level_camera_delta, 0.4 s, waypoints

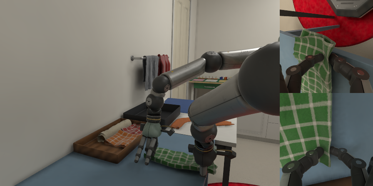R 46 422 768, -7 99 -15, -43 -17 -88, 7, tips 0 -14 144, 23 97 134, 0 11 146, -23 94 137. L 244 418 666, 23 85 48, -37 53 -76, 7, tips 0 12 145, 23 -90 138, 0 -12 146, -23 -95 136. Camera 448, 0 19 98, 100 0 0

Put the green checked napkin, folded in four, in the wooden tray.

R487496472491500504515t500493500i500506495m500508501r500507493 L493493487485500508516t500509500i500488491m500493501r500492493
